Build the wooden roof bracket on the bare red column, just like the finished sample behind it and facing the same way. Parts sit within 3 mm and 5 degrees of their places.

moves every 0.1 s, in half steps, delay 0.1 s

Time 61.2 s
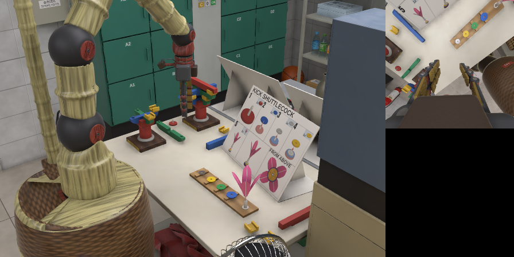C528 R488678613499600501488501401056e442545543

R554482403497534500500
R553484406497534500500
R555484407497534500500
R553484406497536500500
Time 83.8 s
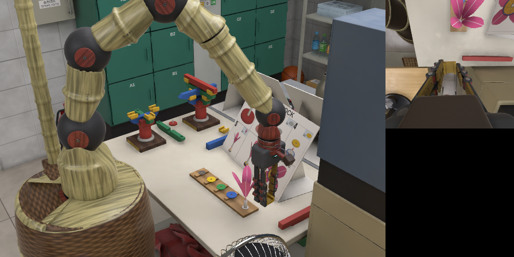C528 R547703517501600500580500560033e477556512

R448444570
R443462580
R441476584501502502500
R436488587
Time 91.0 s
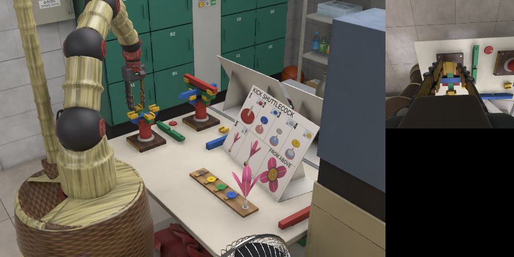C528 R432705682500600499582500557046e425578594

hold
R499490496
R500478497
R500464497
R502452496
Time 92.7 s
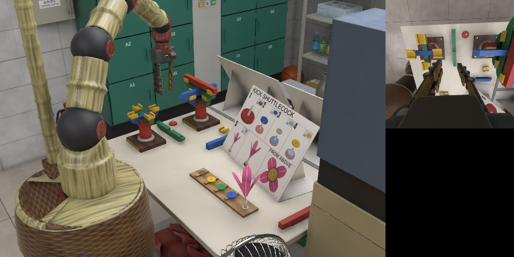C528 R465687680499600500581500558042e440572588

R524588494
R516594495499498498500
R509592495
R505586496502498499500
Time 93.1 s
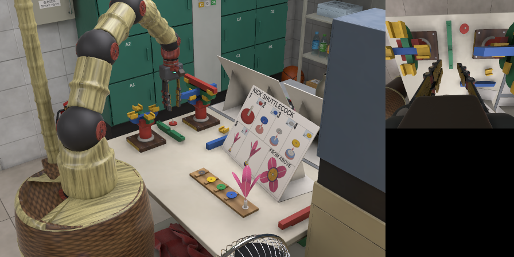C528 R472706679500600499581501559042e445582593

R501572494
R501554494
R500538497
R498524497
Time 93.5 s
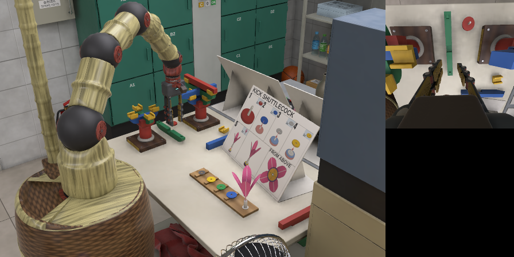C528 R473723679500600499580501560042e446591598

R498512497
R499502498
hold
hold
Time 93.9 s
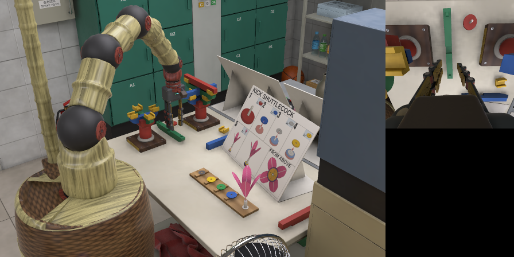C528 R473728679500600500580500560042e447594599

R499496496
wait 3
R498510497
R496526498
R496536498
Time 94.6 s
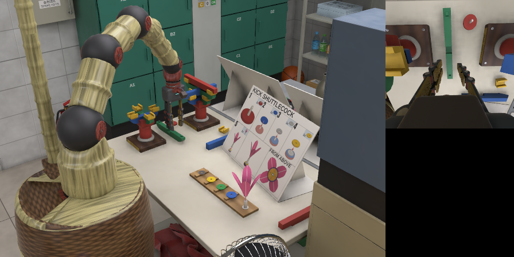C528 R473728679500600500580500560042e447595599

R499534498500500500486
R498528497
R499520496
hold
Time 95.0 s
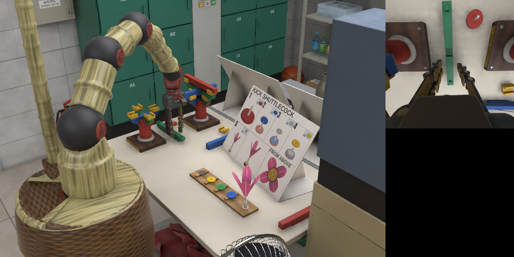C528 R472737679500600499580501560042e447600602

R500498497
hold
R499496498502500499476
hold
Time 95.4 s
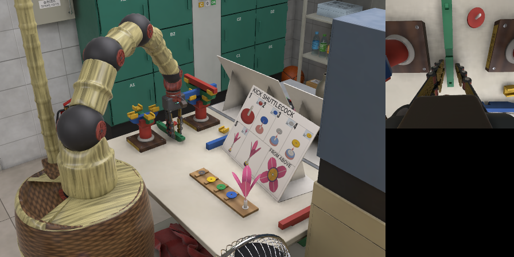C528 R472738679500600499580500560028e448601602

R498496497
hold
hold
hold
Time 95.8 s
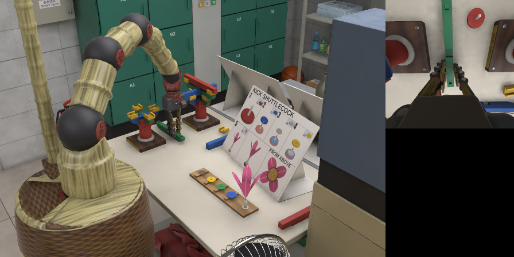C528 R472738679501600500580500560019e447601602

hold
hold
R500484497
R500468497
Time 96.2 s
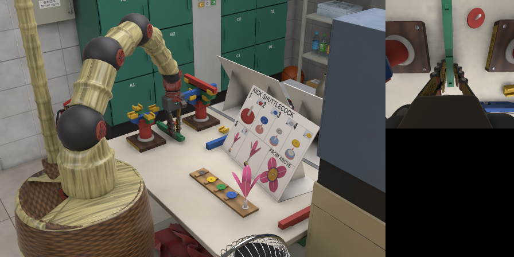C528 R472738679501600500580500560019e447601602

R499446498
R496432495
R495414494498502501500
R494402495
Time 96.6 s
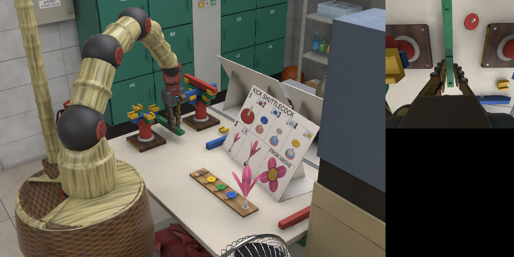C528 R472729679501600500580499560019e446594599

R491394495
R486394488500502500500
R479398483
R471408479
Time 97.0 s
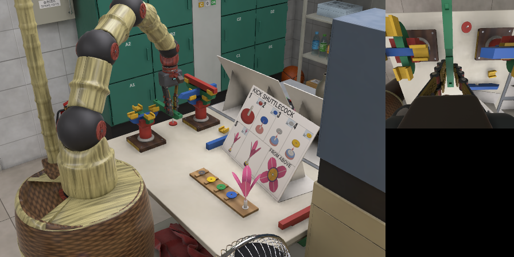C528 R470707678501600500581499559019e443581592

R459424473498502501500
R449440466
R441462460
R437482458
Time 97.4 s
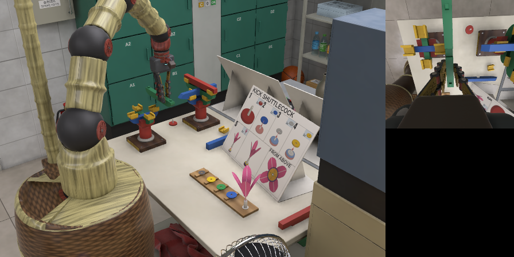C528 R462691673501600501582499558019e438569584

R441502460498502501500
R450514465
R463518475
R475518481
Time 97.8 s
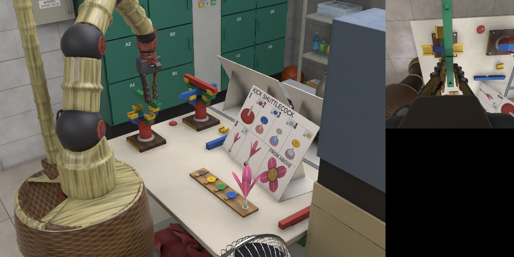C528 R449691665501600500582499557019e432563578

R486514488
R492510493
R496504495
R498500497
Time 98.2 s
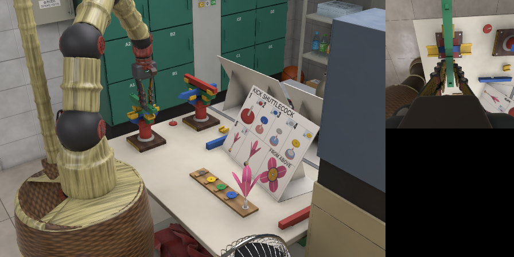C528 R446695663500600500582500557019e430564579

hold
R500496497
R500496497
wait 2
R500498497
R500502497
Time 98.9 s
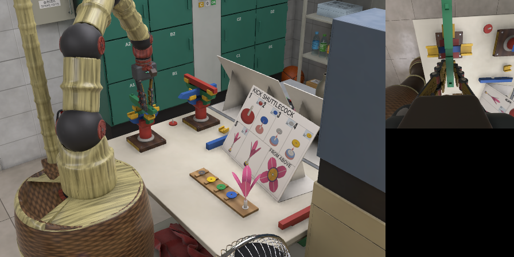C528 R446696663500600500582500557019e431564579

R500506497
R500506497
R500506497
R498506497
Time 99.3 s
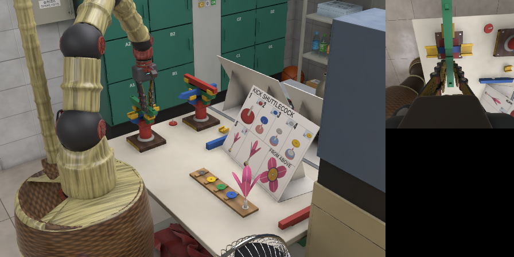C528 R446698663500600500582500557019e431565580

R498506497
R499506496
R499504496
hold
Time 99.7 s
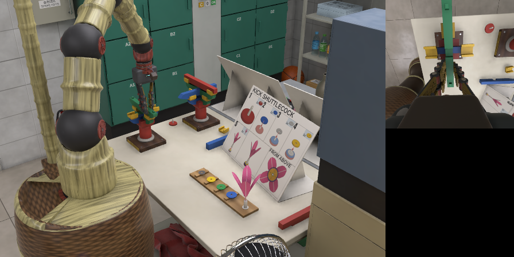C528 R446700663500600500582500557019e431566581

R499498498
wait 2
R499498498500500500513
hold
R499498496
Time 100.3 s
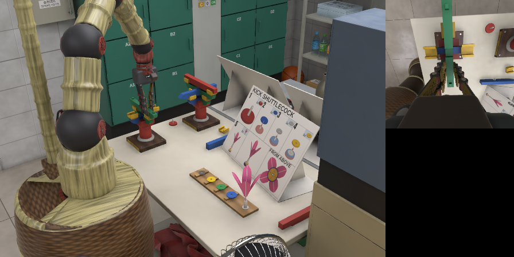C528 R446701663500600500582500557019e431566581

hold
hold
hold
R499492498
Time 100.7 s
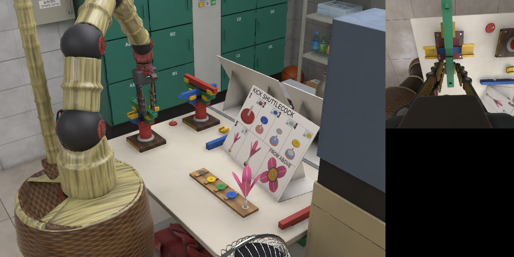C528 R446701663500600500582500557032e431566581

R499484498
R500474497
R499462496
R502454496
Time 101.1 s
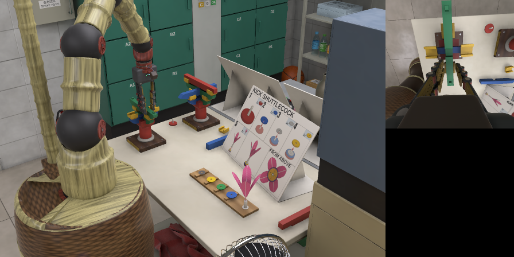C528 R446698663500600500582500557032e431565580

R512450496502502499500
R524454494500508500500
R539466495500516500500
R555480496500524500500
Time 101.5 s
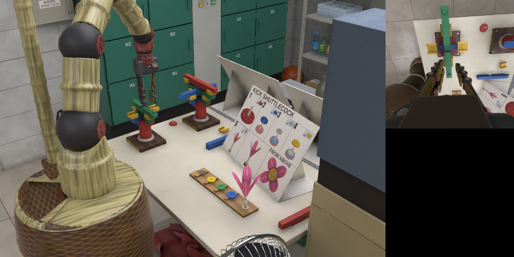C528 R448689662500600500584500555032e431561576

R568498493500536500500
R577512491500544500500
R583522489500552500500
R584528491500556500500
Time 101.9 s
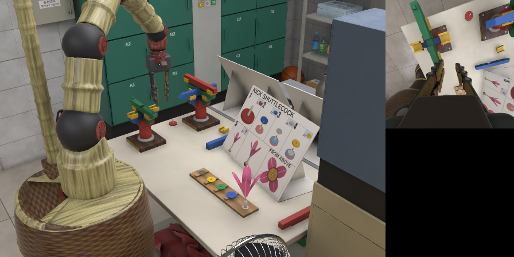C528 R463688661500600500595500532032e438562576

R584534491500558497500
R581540490500560497500
R577542491502560499500
R575546490500558500500
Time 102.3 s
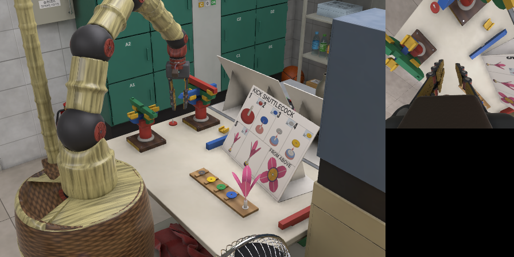C528 R481696660500600500599500488032e448568579

R573550489499558498500
R571554491500558497500
R568558493500556497500
R564560491502552499500
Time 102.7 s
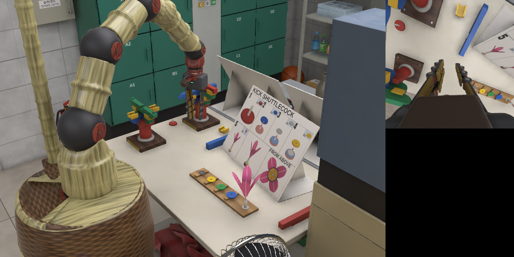C528 R498708658499600499584500446032e458577583

R555558493502542499500
R545554493502532499500
R532546496500522497500
R520538497500514497500
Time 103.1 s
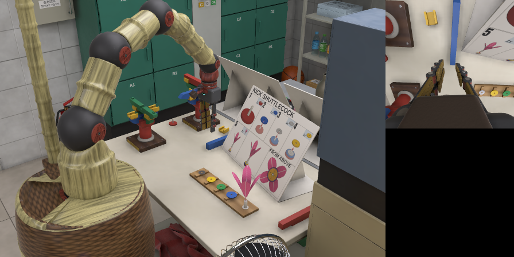C528 R511722657499600499562500422032e467588586

R510524497
R505514496
R500506497
hold
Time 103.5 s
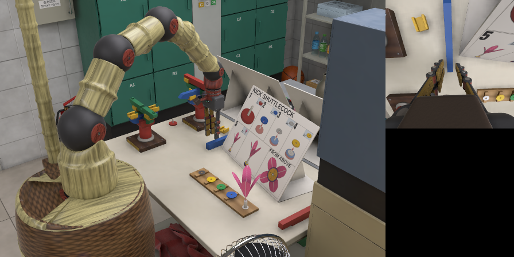C528 R514729657500600499557500418032e469593588

hold
hold
R499498496
hold
hold
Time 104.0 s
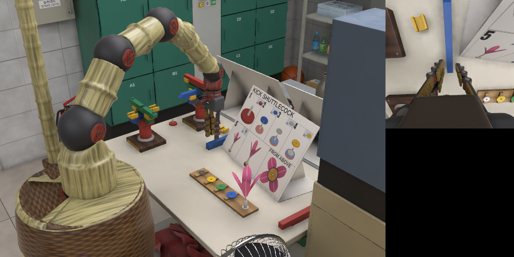C528 R514729657500600500557500418032e469594588

hold
R499516498
R499534498500500500496
R499540496
R502530499
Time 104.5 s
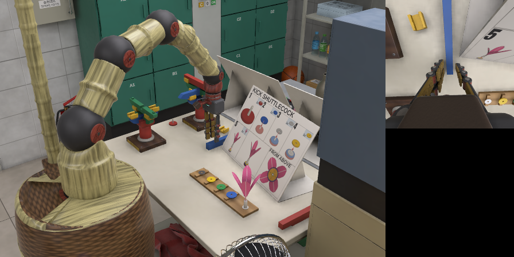C528 R514734657500600499557499418032e470597589

R500514497
hold
hold
R498496497502500499483
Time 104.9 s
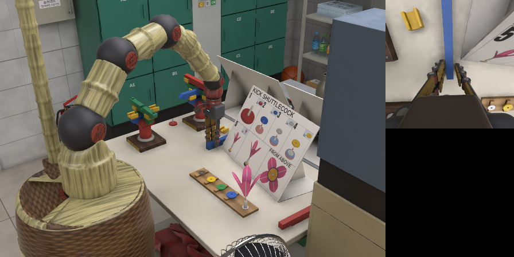C528 R514738657500600499557499418028e471600590

hold
hold
hold
hold
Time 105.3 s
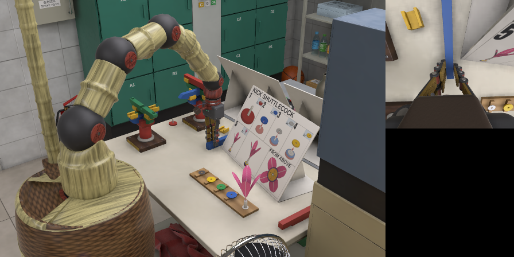C528 R514738657500600500557500418020e471599590

hold
hold
hold
R498482497
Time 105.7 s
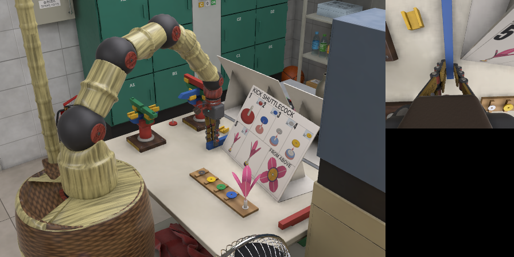C528 R514738657500600500557500418019e471599590

R498468497
R496448495
R494434492
R487416490
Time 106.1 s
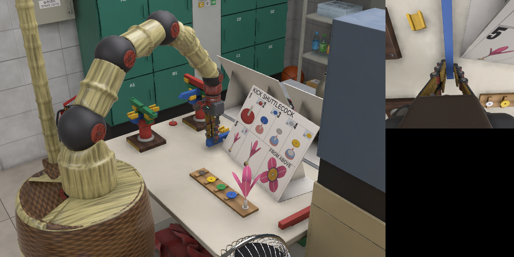C528 R514733657501600500557500418019e469595588

R481404485
R471398479
R464402473
R457410470498494501500
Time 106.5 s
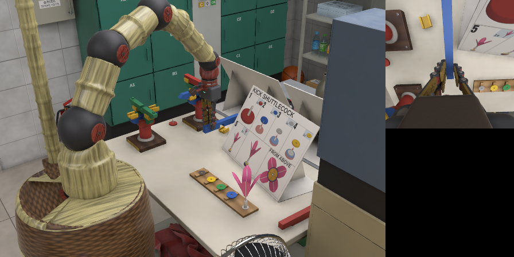C528 R510714654501600501557500418019e464581582

R452418471498488501500
R452430474498478501500
R452440477498468501500
R454454483498458501500
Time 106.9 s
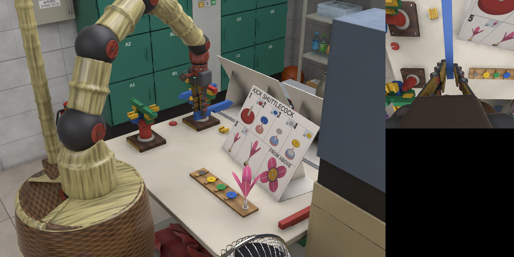C528 R500696648501600501565500424019e456567573

R457462490498448501500
R462470499498442501500
R465474504500440500500
R466480506501440502500
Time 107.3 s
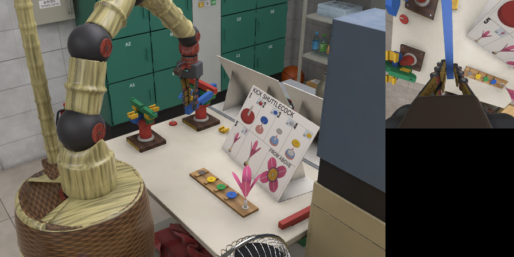C528 R491689647500600500588500453019e450561569

R466482508501440502500
R465484514500438500500
R467484516500438500500
R467488516500440500500
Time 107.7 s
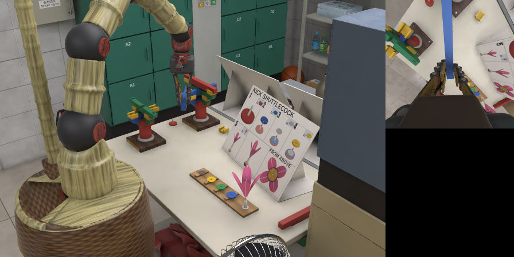C528 R484685649500600500600500497019e446559569

R468490517501440502500
R467490520501440502500
R470492523501440502500
R472494522502438499500
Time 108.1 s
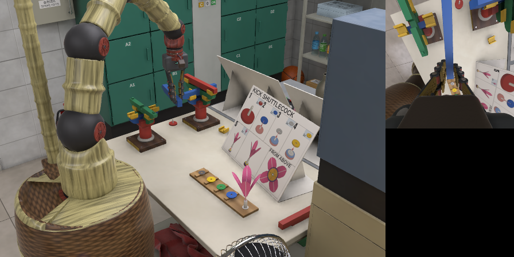C528 R476684654500600500591500542019e443559570

R472494522502438499500
R471492525503440500500
R471494525501440502500
R471498525501440502500
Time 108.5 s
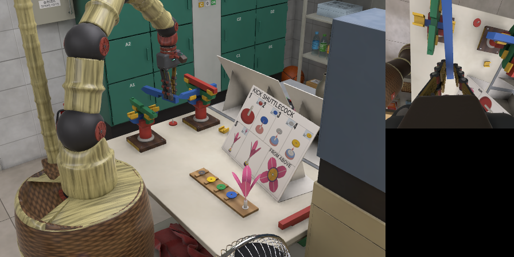C528 R470683660500600500562500579019e440560573

R473498524501440502500
R471496525503438500500
R471498525502438499500
R473498524500440500500
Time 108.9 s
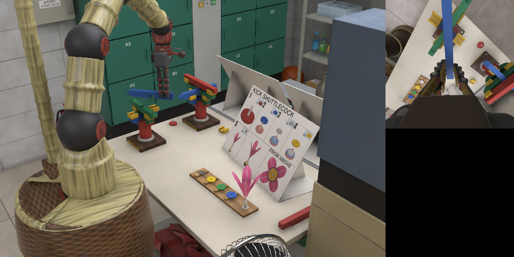C528 R464683666500600500520500598019e438562577

R471498525501440502500
R470502526501442502500
R469506529503444500500
R470510526503452500500
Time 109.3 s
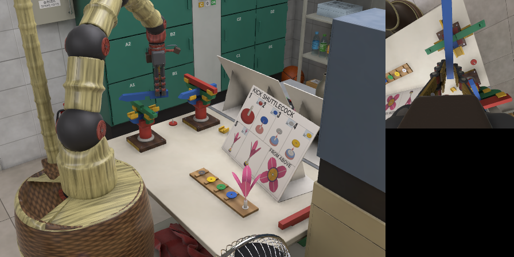C528 R458684672500600500474500597019e436565581

R474514522500462500500
R478516517500472500500
R483516513501482502500
R489512506501492502500
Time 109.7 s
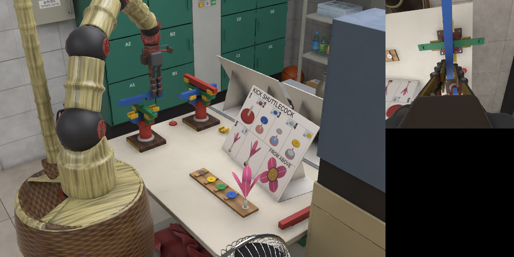C528 R452688678500600500446501584019e434570586

R497508500
R499504498
hold
R499498496
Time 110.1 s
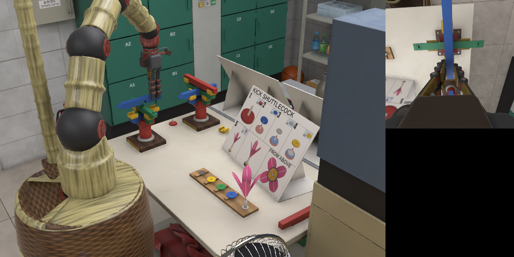C528 R451691680500600500443500582019e433571588

hold
hold
hold
R498498497500498500500
R498502494
